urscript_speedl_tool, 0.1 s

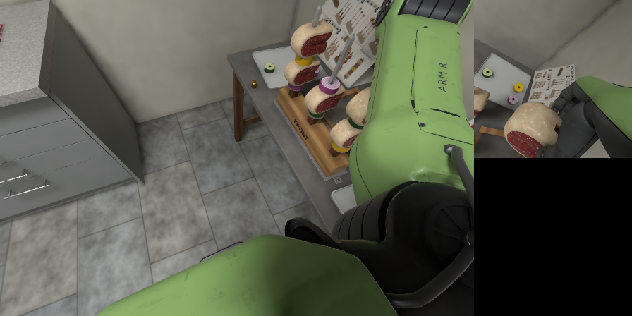R 364 157 597, 21 97 -13, 0 13 99, 48, tips 15 15 124, 21 77 125, 4 77 126, -12 77 121. Base. Camera 655, 0 87 50, 100 0 0

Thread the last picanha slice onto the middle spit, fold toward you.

speedl(in_tool([0.000, 0.000, 0.000, 0.00, 0.00, 0.00]), a=5)
rq_move(168)
set_thumb([0.000, 0.000, 0.000])
set_index([0.000, 0.000, 0.000])
set_middle([0.000, 0.000, 0.000])
set_ring([0.000, 0.000, 0.000])
set_base([-0.156, 0.000, 0.00])
